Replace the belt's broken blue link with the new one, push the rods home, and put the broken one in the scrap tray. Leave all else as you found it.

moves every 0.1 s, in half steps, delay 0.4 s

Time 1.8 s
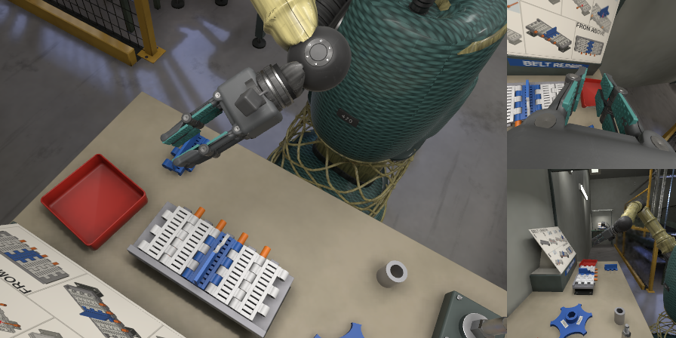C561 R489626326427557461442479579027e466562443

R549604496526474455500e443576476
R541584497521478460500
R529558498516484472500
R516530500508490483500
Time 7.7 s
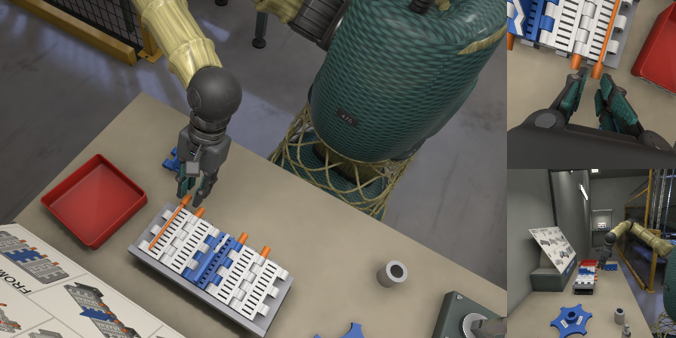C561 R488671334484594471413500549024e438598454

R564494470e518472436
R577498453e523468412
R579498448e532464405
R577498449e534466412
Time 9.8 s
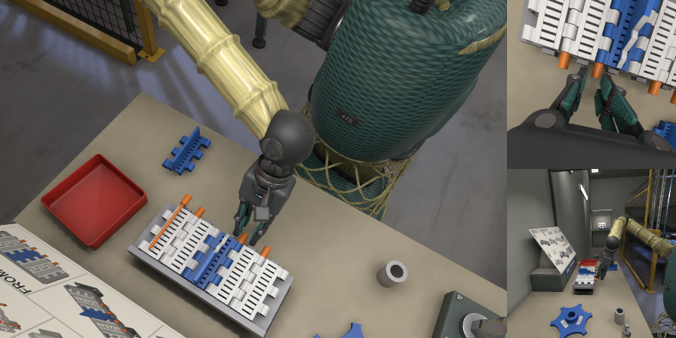C561 R516674316484594471413500549013e450588420

R521498537
R530498552e499492520
R535500559e499492522
R535500561e501488522
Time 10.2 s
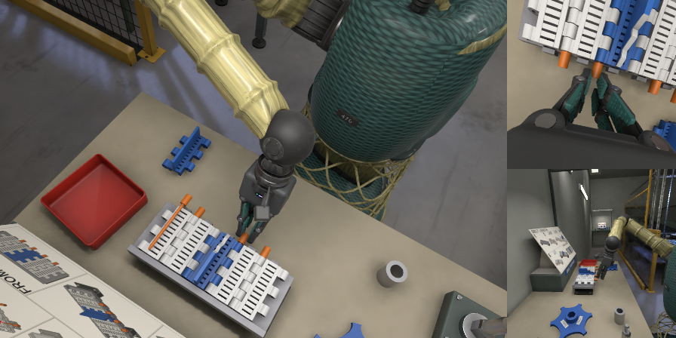C561 R517674319484594471413500549012e450587421

R536498563e503486523
R535498559
R530496548
R520482529
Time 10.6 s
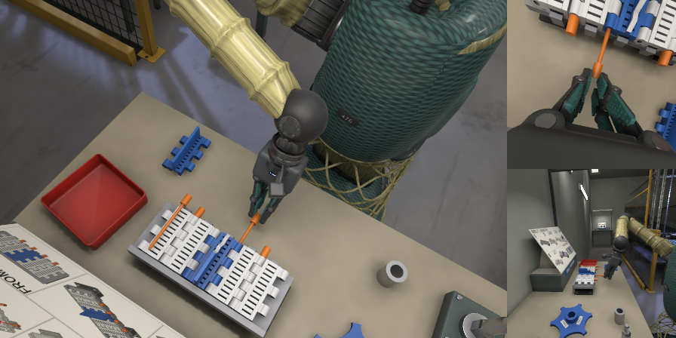C561 R524674330484594471413500549012e450585426

R517468510
R520468484
R527480461
R531492433
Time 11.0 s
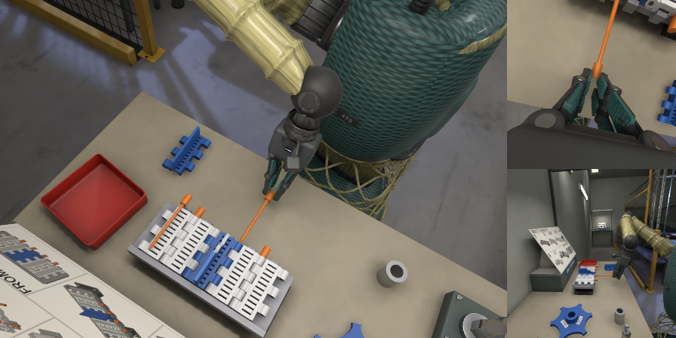C561 R530672340483594471413500549012e452581430

R523498412e528500421
R509502400e522510422
R495506401e517516432
R491508414e513516445
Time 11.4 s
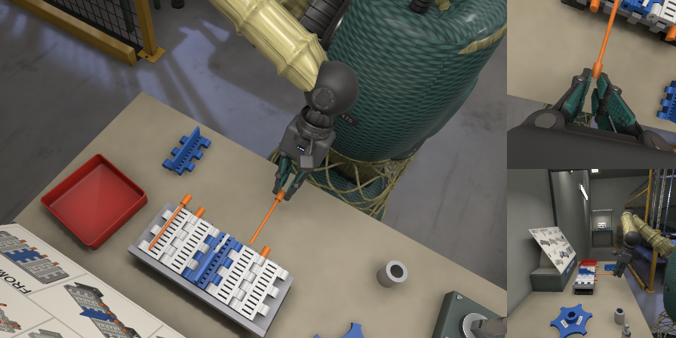C561 R535668333484595472413500549012e457577422

R493510432
R495512461
R498514486
R498510498
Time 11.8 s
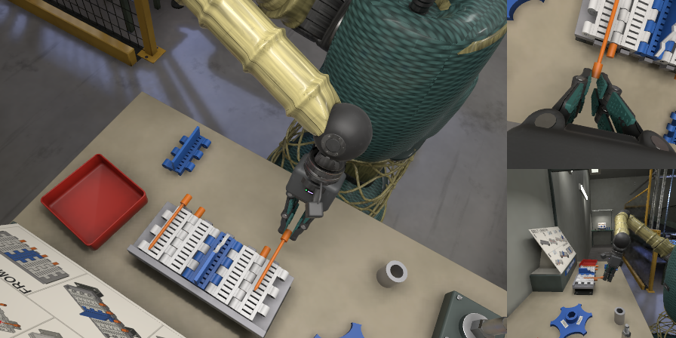C561 R535669312484595472413500549012e461580407

hold
hold
hold
hold
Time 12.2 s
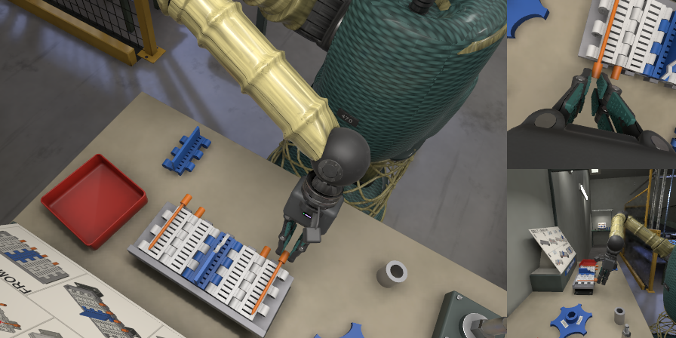C561 R535671307484594471413500549012e462582403

R500500500500502500514
hold
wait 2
R502490502
R505468507
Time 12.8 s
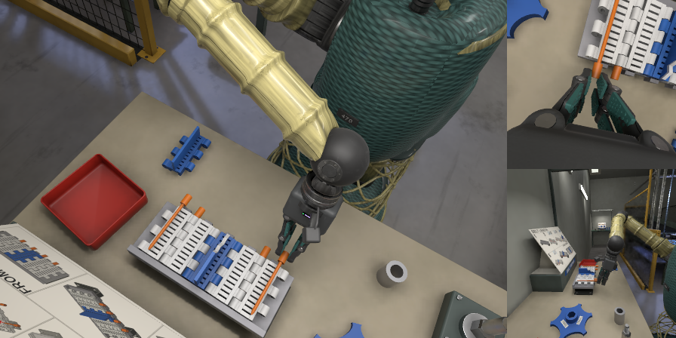C561 R535671307484594471413500550019e462581403

R499452506
R488450500
R468458486
R443466471
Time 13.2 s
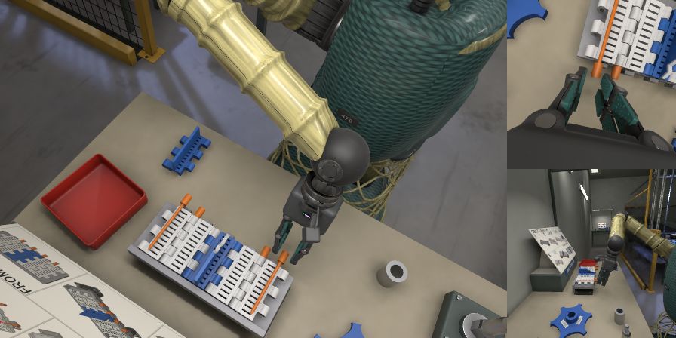C561 R535668307484594471413500550027e462580405

R424474460e476522517
R417476455498500502500e474524513
R413478458
R411482468
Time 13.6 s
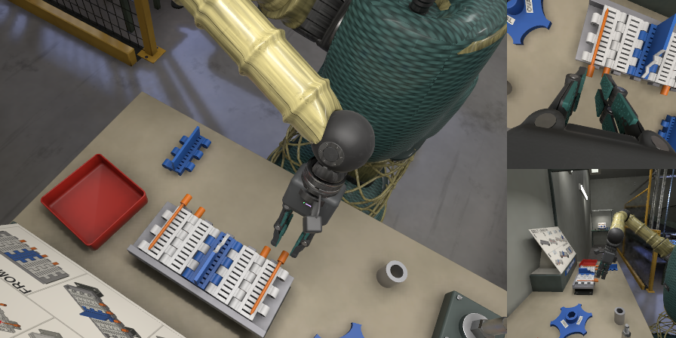C561 R530659306484594471413500550027e460579410

R415494483
R422506498
R445520503
R474536501
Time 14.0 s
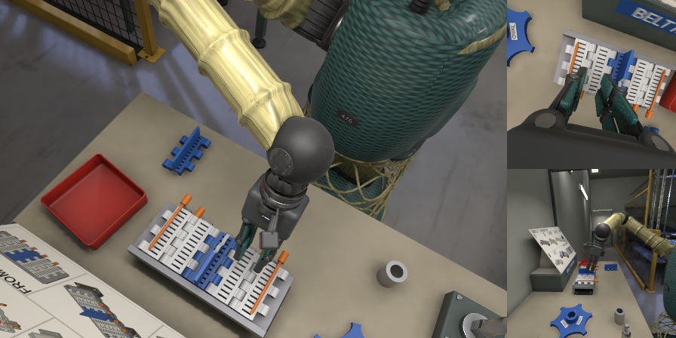C561 R511654297483594471413500550027e455584413

R492544497
R499542496
R500528498
hold
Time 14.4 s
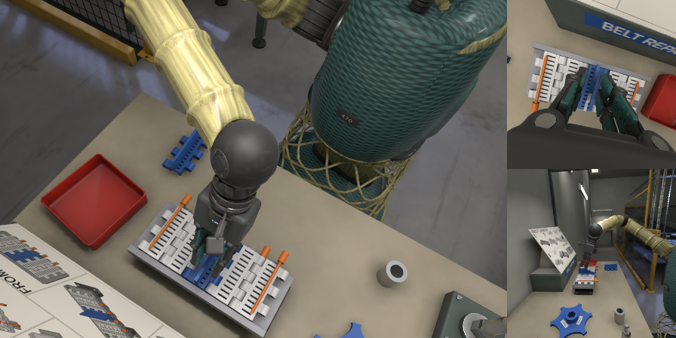C561 R497657296483594470413500550027e450589417

R502502500
hold
R500502500
hold
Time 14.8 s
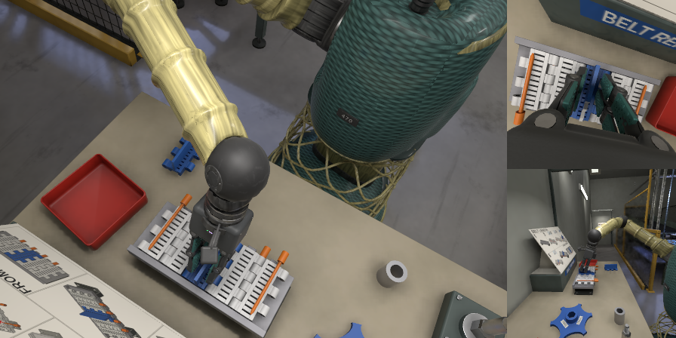C561 R496664295483594470413500550027e449591416

hold
hold
R500498500500500500473
hold
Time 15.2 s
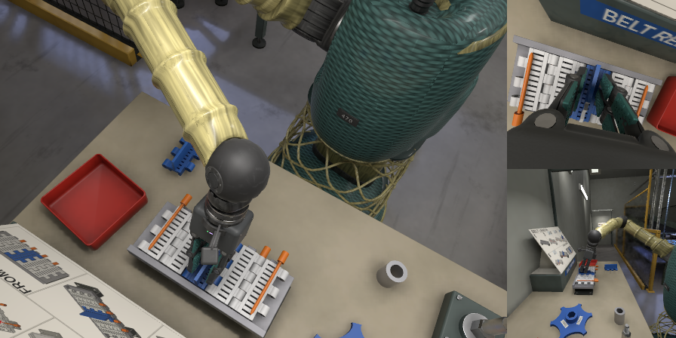C561 R496665295483594470413500550027e449591416

hold
hold
hold
hold
R502490500
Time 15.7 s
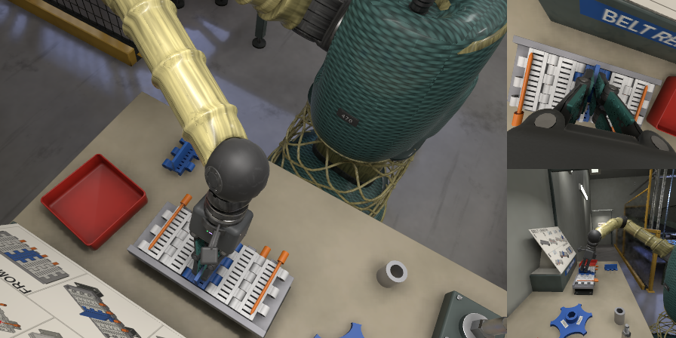C561 R496664295483594470413500550006e449591416

R502474500
R506458501
R512450500e507486505
R534456500
R564474504
R590488508
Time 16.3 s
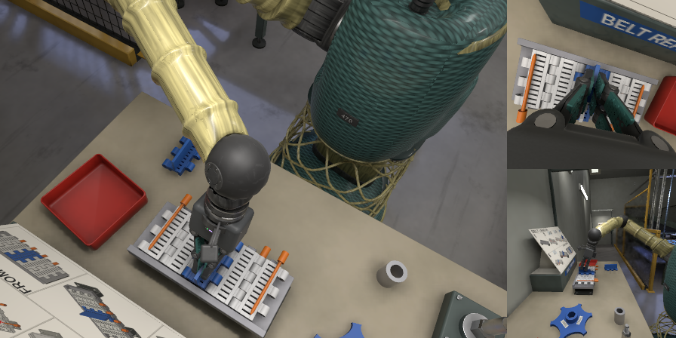C561 R497658295483594470413500550006e450589417

R602494509
R604498509
R602500509
R602500509
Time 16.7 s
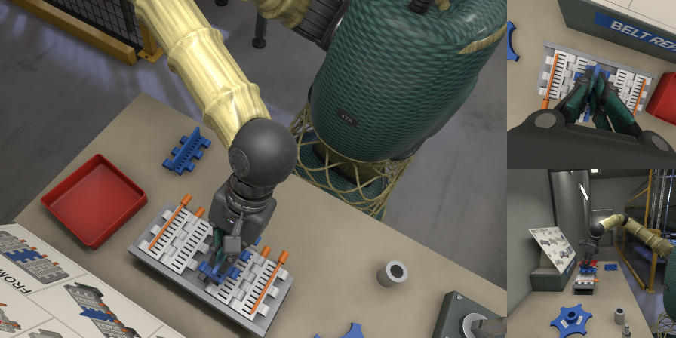C561 R512653297483594470413500550006e455584413

R602500509e546478458
R601502511e548480458
R600502509e552478458
R586512507e546482459
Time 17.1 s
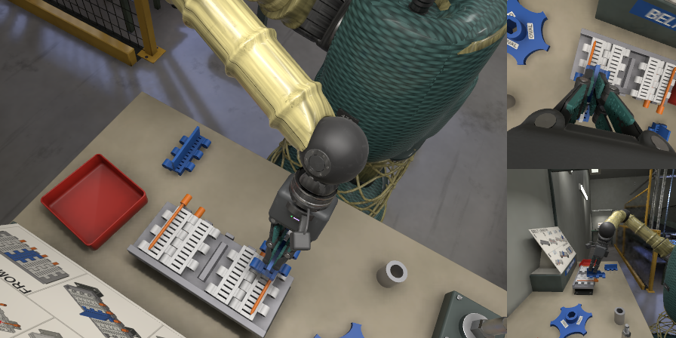C561 R534653299483594470413500550006e465577405

R562532506e533494464
R534556504e516508466
R514578502e504522466
R504580501e500524470
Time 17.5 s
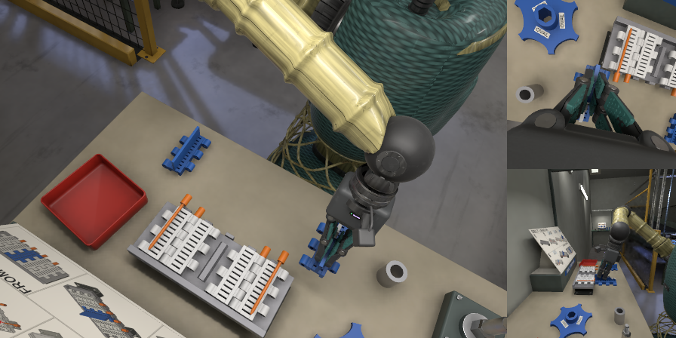C561 R554656300482594470413500550006e476572395

R500568500e497522475
R500546502e498516482
R500528502e499510490
R500514500e499506494
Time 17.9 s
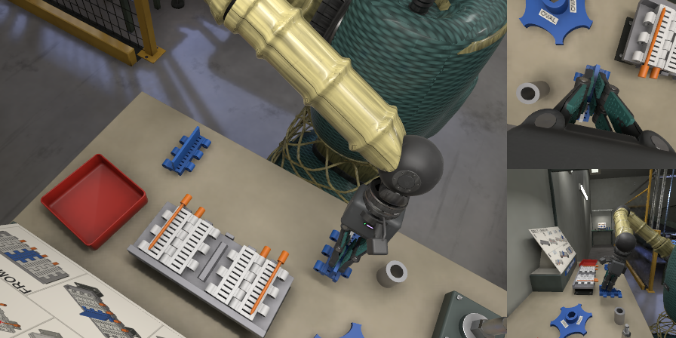C561 R557670301483594471413500550006e479575388

R500506500
hold
hold
R500500500
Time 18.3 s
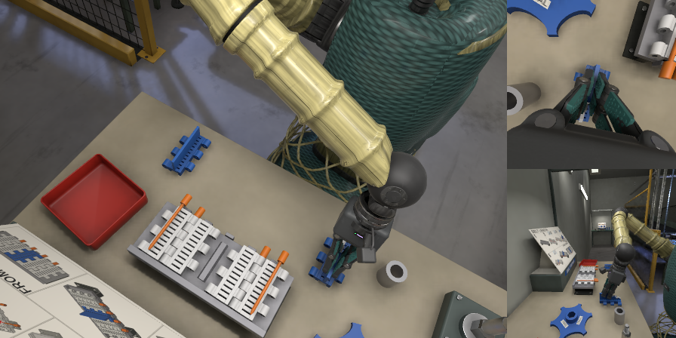C561 R557677301483594470413500550006e479578385

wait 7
R500500500500500500524
hold
hold
hold
R502496500
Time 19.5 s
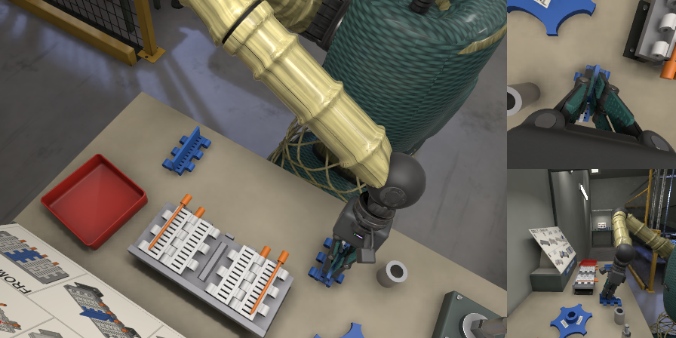C561 R557677301483594470413500550009e479578385

R502488500
R502476502
R502466502
R499460504
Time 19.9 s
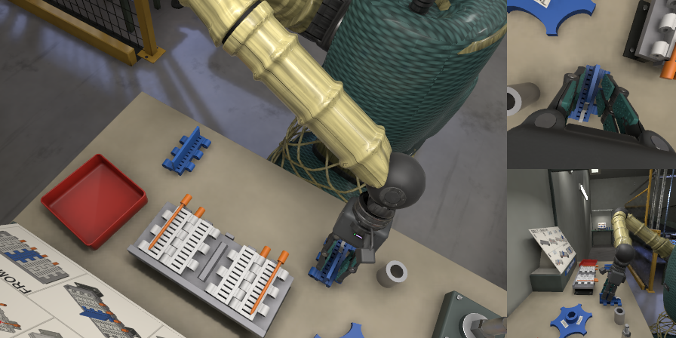C561 R557677301483594470413500550030e479578385

R490460513
R477464525500498500500
R450476544
R430492560
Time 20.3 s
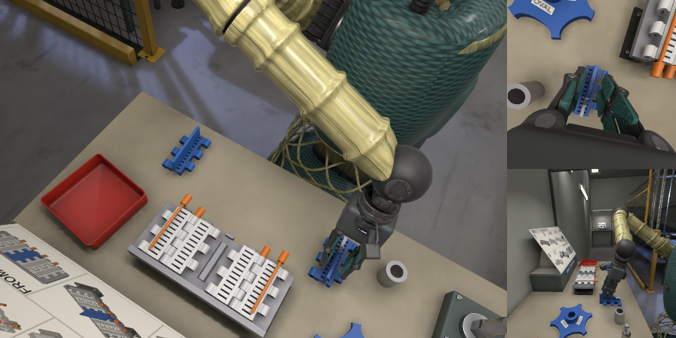C561 R557669302483594470413500550030e479575388

R419498566500498500500e430516586
R419500566
R419502566502498500500
R419502568
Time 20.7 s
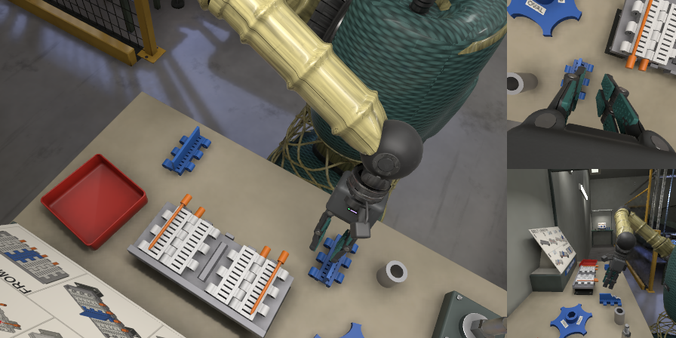C561 R547665310483594470413500549030e470574401

R419502568502498500500
R417502568e444540606
R417500566502498500500e448546608
R417502568e455546611
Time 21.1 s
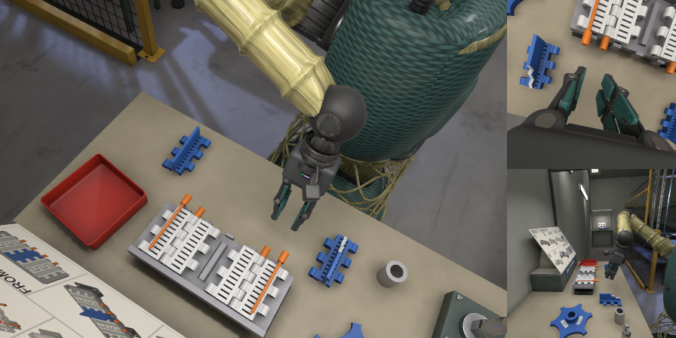C561 R530665325484594469412501547030e455579423

R419502568e463548614
R419500566502498500500e469554615
R419500566e473560616
R417502568e479564614
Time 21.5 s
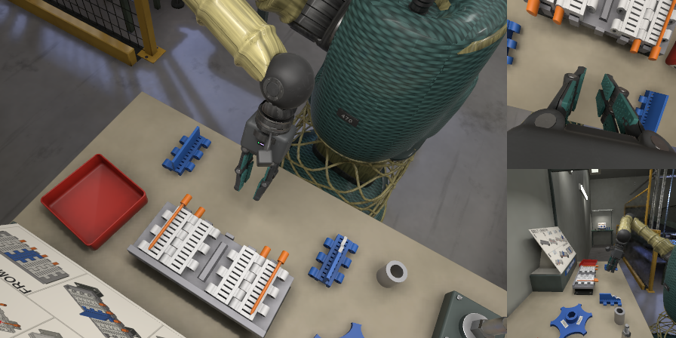C561 R511666340485594469411501546030e444588447

R419502566502498500500e486566611
R426500561e493564600
R444500545e499548572
R466500528e501532542
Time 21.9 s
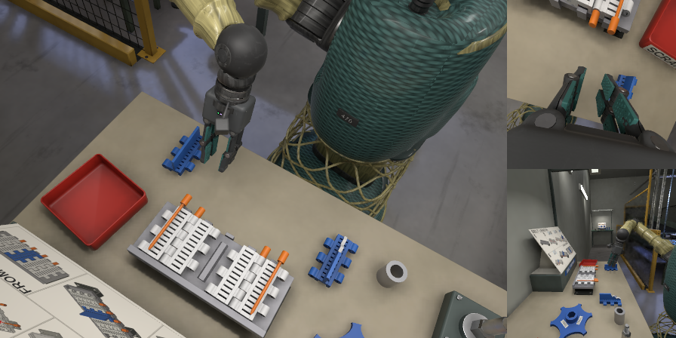C561 R493666355486594469411501545030e438602473

R484500512
hold
hold
hold
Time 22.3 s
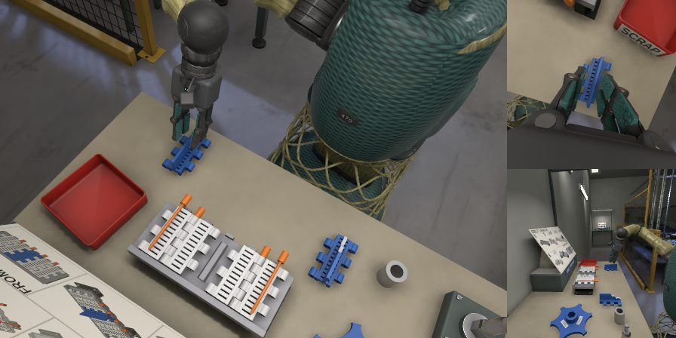C561 R481666365486594469410501544030e437613491

R500500500
hold
hold
hold
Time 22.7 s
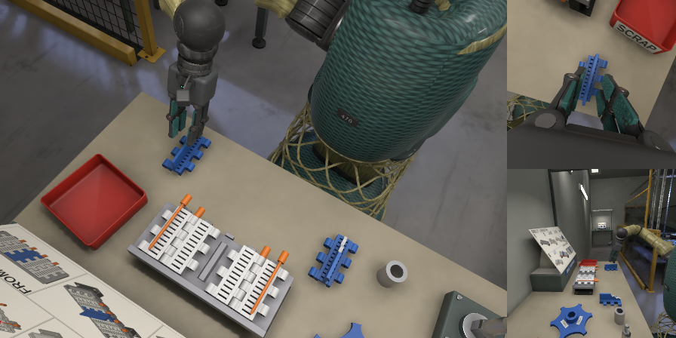C561 R480666366486594470410500544030e437614491

hold
R500502498
R502520498
R502540496
R501546494
R501542494
R502526498
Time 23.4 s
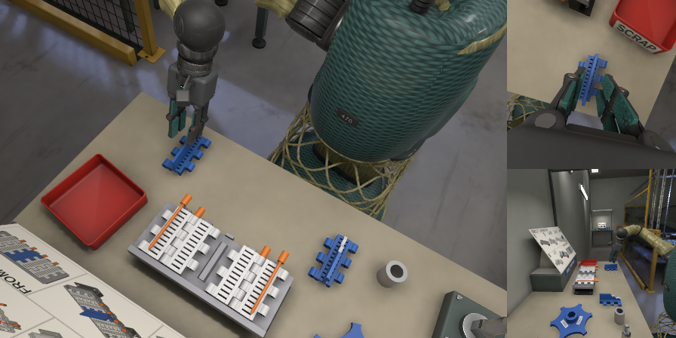C561 R480668366486594470410500544030e437614491

R502510500
hold
hold
hold
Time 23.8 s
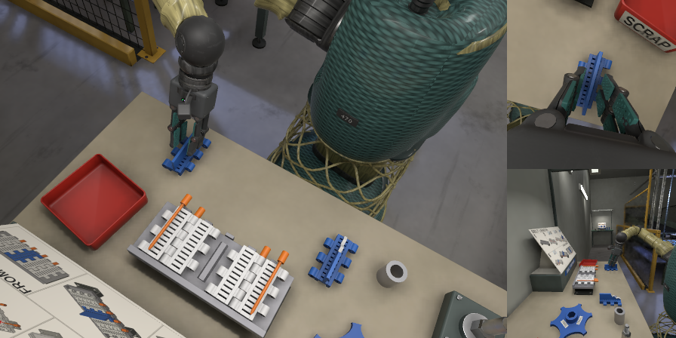C561 R480677365486594470410500544030e435616489

hold
R502500500500498500470
hold
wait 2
R500496498
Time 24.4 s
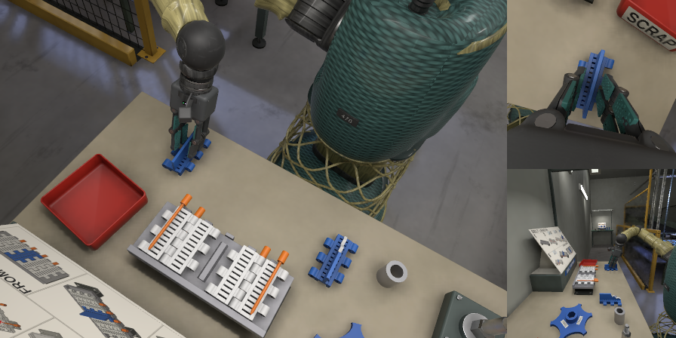C561 R481677365486594470410500543028e435617489

R500480498
R502460496
R506436483
R510418467500502500500
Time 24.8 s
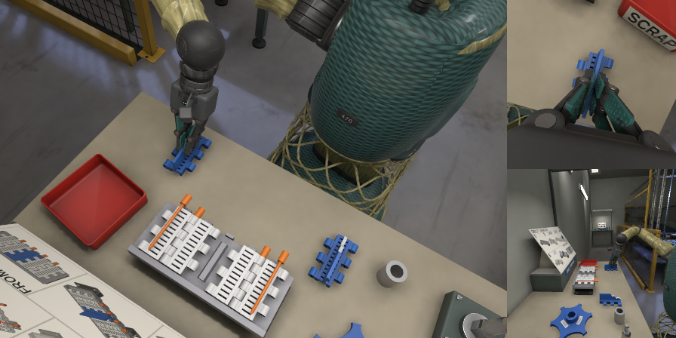C561 R481677365486594470410500543006e435616489

R514414451500504500500e511442449
R518424442e512442435
R522454426500502502500e512442419
R526480411500504502500e513446403
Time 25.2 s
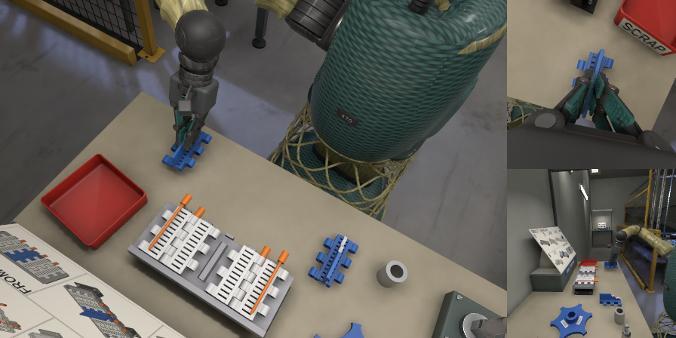C561 R481666362486594470410501543006e437609486

R529494401
R529500399498502500500
R529500399498502500500
R529500399498502500500
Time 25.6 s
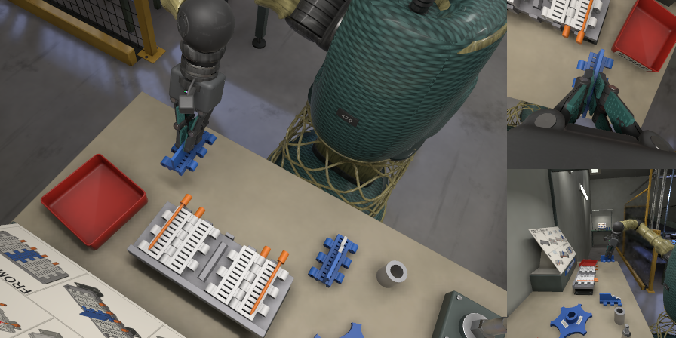C561 R485653348485594471411500546006e440596468

R529502397498502500500
R529502399498502502500e525484398
R528502409498502502500e524492408
R524506420498502500500
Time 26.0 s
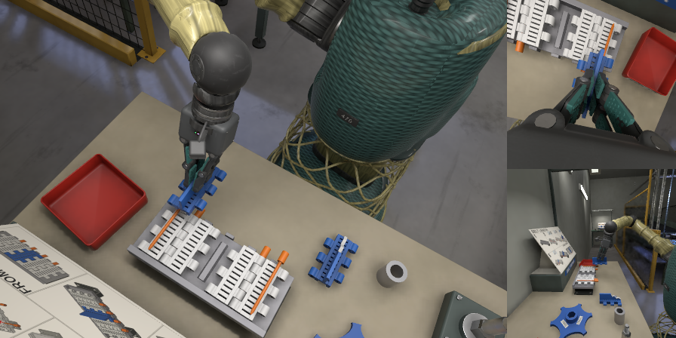C561 R492653323485595472412500547006e445588444

R515512449498502500500
R505518476
R501518494
R500516500
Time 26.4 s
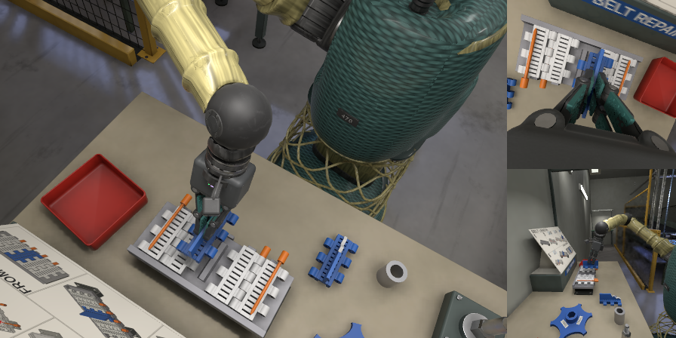C561 R499653303484595472413500549006e450585424

R500516500
R500514500
R500508500
hold
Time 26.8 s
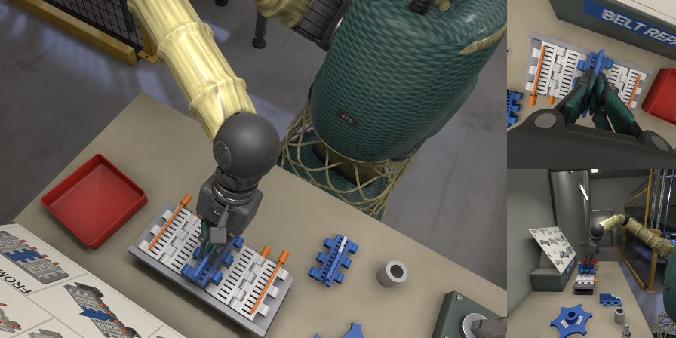C561 R499657300484594471413500549006e451586420

hold
hold
hold
R500500502
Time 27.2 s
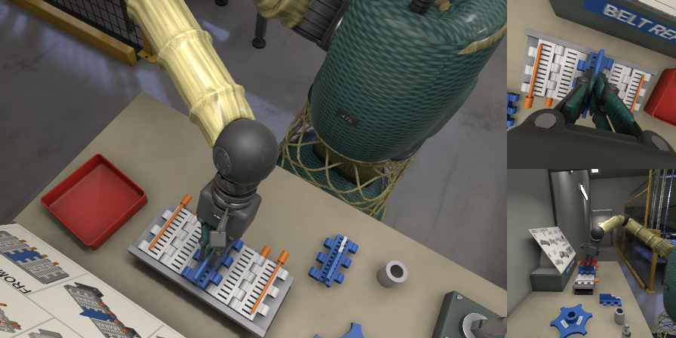C561 R499659300484594471413500549006e451587420

R500504502
R502506502
R502508502
R500510500
R500510500
R500510498
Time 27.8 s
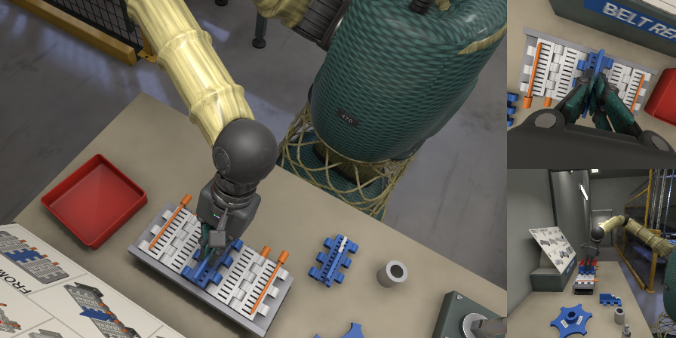C561 R499660300484594471413500549006e450587420

R500508498
R500510500
R500510500
R500508500
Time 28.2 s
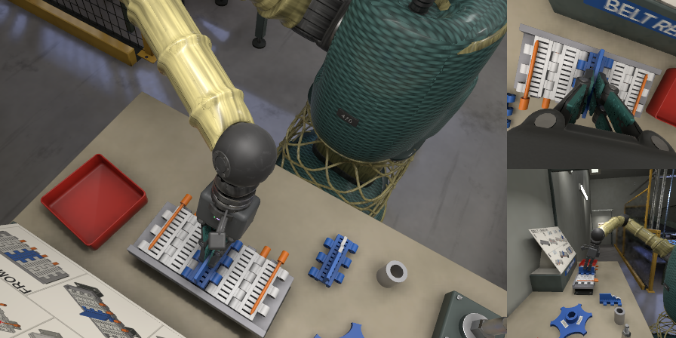C561 R499663300484594471413500549006e450588419

hold
hold
R500502500500500500518
hold
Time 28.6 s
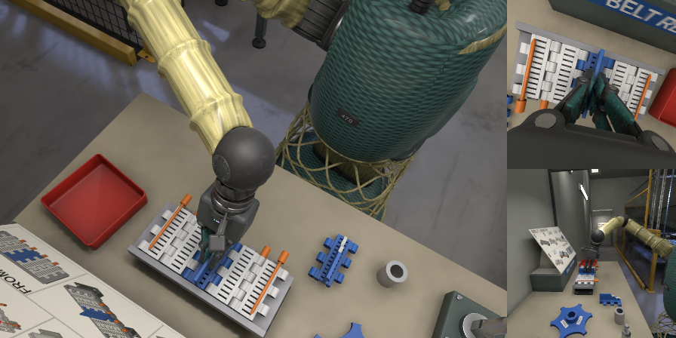C561 R499664300484594471413500549006e450588419

hold
hold
R502496500
R502486500
R502472500
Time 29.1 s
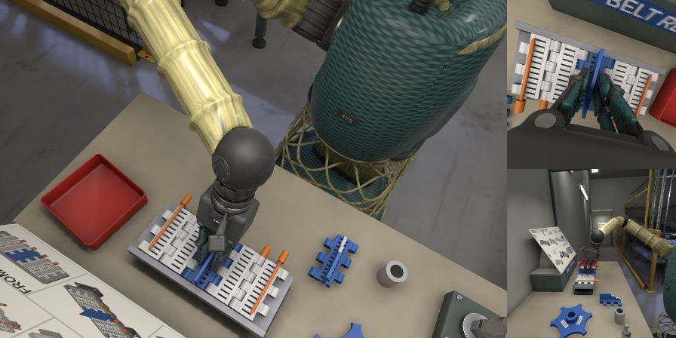C561 R499665300484594471413500549024e450589419

R502464502
R501462506
R498470518
R494480533
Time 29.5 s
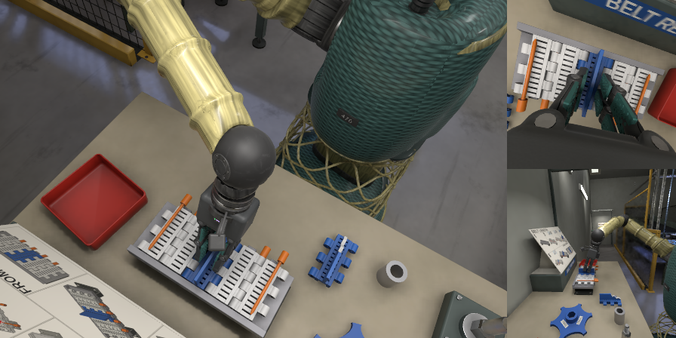C561 R499662300484594471413500549024e450587420

R486492561
R479502582
R476510594e468520589
R476514592e468528589
